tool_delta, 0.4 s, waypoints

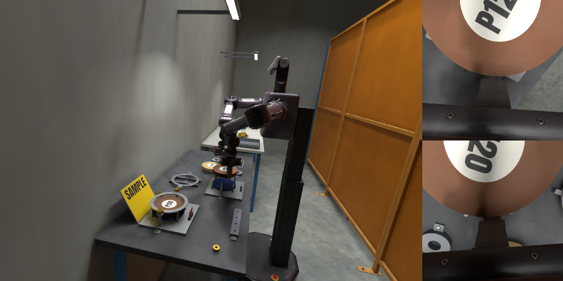R 103 498 1286, -1 100 3, -98 0 -20, 0. L 138 499 1120, 1 100 -1, 98 0 20, 0. Base. Camera 624, 2 25 97, 100 -7 0

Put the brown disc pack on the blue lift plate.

R506499498500503500500 L509499497500502500500 B500500500
